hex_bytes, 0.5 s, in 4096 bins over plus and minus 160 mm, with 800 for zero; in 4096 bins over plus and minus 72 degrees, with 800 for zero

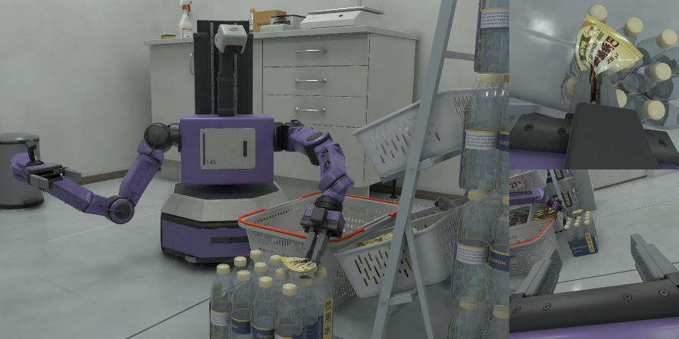R -558 291 1433, 79 7 -62, -62 4 -78, 94. L 134 418 1136, -35 73 -59, -86 0 51, 14. Camera 665, 0 18 98, 100 0 0

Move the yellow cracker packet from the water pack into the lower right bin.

8008008008008008000009968F260380F7FA7EEDF3
